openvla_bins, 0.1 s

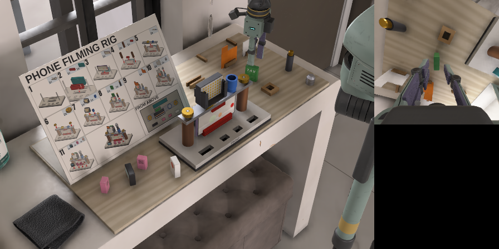R 202 -209 1610, 0 74 67, -43 61 -67, 34. Base. Camera 1039, 0 -74 -68

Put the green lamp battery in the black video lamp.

128 128 128 128 128 128 73 128 128 128
